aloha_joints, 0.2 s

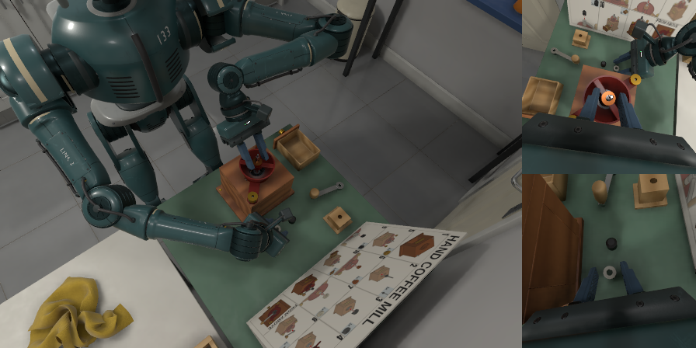R joints 67 1 -69 49 -89 72 -64, 540 97 17, -13 57 -81, 98 21 0, 40. L joints 93 40 -86 135 -118 97 95, 409 118 177, 56 3 -83, 5 -100 0, 33. Torso joints 341. Base. Camera 731 -138 849, -37 31 -87, 58 81 4
[1.632, 0.693, -1.496, 2.356, -2.055, 1.693, 1.666, 0.30, 1.166, 0.021, -1.205, 0.856, -1.545, 1.250, -1.119, 0.37, 0.341, 0.000, 0.000, 0.000]

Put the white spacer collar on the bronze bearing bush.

[1.632, 0.693, -1.496, 2.356, -2.055, 1.693, 1.665, 0.30, 1.166, 0.021, -1.205, 0.856, -1.545, 1.250, -1.120, 0.00, 0.341, 0.000, 0.000, 0.000]
